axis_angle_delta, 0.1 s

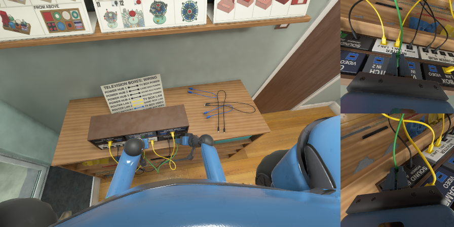R 395 -114 40, 39 52 -76, 0 82 57, 10. L 390 103 124, 42 0 -91, 1 100 0, 10. Base. Camera 98 -12 873, 52 -9 -85, -17 -99 0

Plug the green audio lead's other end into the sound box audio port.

right position: 0.5 0.0 0.1; rotation: -0.25 -0.63 -0.73 0.1; gripper: 0.0
left position: 0.0 0.0 0.0; gripper: 0.0
base: 0.0 0.0 0.0
